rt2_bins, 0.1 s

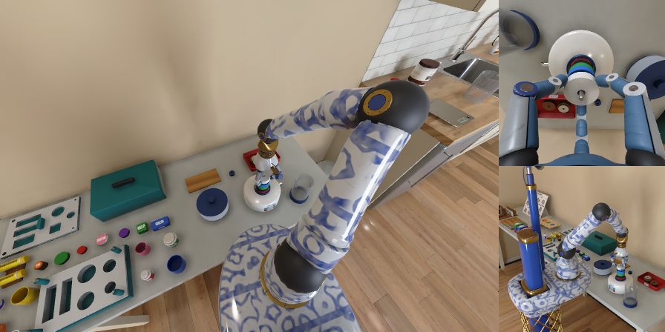R 420 -55 175, 0 1 -100, 33 95 1, 50, tips 0 -33 146, 27 16 146, -30 17 146. Base. Head -17 53. Camera 12 129 831, 58 -17 -80, -29 -96 0

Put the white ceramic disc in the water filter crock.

0 128 128 125 128 128 128 191 128 128 128 129 128 129 128 128 128 128 128 128 128 128
